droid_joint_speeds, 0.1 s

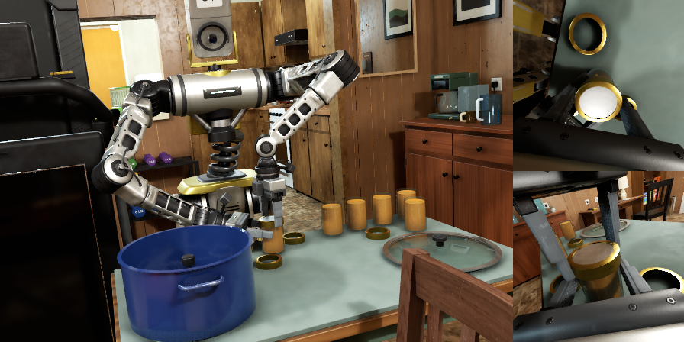R joints 50 29 -126 102 -79 -47 -51, 296 53 76, 47 87 -18, 88 -47 0, 66. L joints 99 13 -132 118 -103 50 -155, 298 57 109, 0 -1 -100, 99 14 0, 70. Torso joints 468. Base. Camera 1525 -345 492, -94 28 -18, 30 95 -9

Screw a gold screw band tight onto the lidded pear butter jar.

[0.00, 0.00, 0.00, 0.00, 0.01, 0.00, -0.01, 0.46, 0.00, 0.01, 0.00, 0.00, -0.01, 0.00, 0.00, 0.50, 0.000, 0.000, 0.000, 0.00]
